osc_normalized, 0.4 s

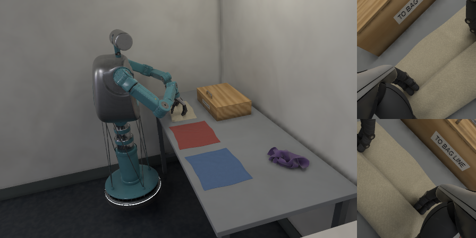R 420 -91 34, -38 -1 -93, 93 1 -38, 68, tips 15 5 125, 21 88 125, 4 88 125. L 426 99 34, -38 -1 -93, -93 -1 38, 68, tips 15 -5 124, 21 -88 125, 4 -89 125. Base. Camera -16 -2028 963, 20 87 -44, 96 -26 -8

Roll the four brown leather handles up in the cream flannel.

[-0.070, 0.000, 0.005, 0.000, 0.000, 0.000, -0.42, 0.000, 0.000, 0.000, 0.000, 0.000, 0.000, 0.000, 0.000, 0.000, -0.066, 0.001, 0.004, 0.000, 0.000, 0.000, -0.43, 0.000, 0.000, 0.000, 0.000, 0.000, 0.000, 0.000, 0.000, 0.000, 0.000, 0.000, 0.000]
